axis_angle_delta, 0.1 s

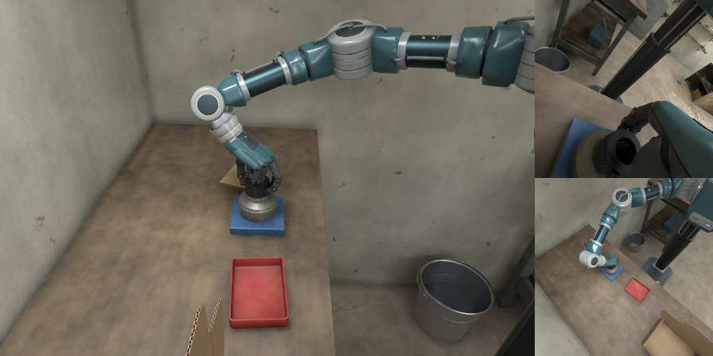R 552 -258 959, 0 1 -100, -95 30 0, 52, tips 15 13 124, 24 79 126, 7 80 126, -10 43 56, -22 42 51. Base. Camera 521 442 1486, 1 -81 -59, -100 -2 1

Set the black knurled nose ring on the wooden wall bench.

position: 0.0 0.1 0.2; rotation: -0.02 0.04 1.00 13.8; gripper: 3.7; thumb: 0.1 2.0 -0.3; index: -0.2 -0.9 -0.2; middle: 0.0 -1.0 -0.2; ring: 0.0 0.0 0.0; little: 0.1 -0.1 0.1
base: 0.0 0.0 0.0
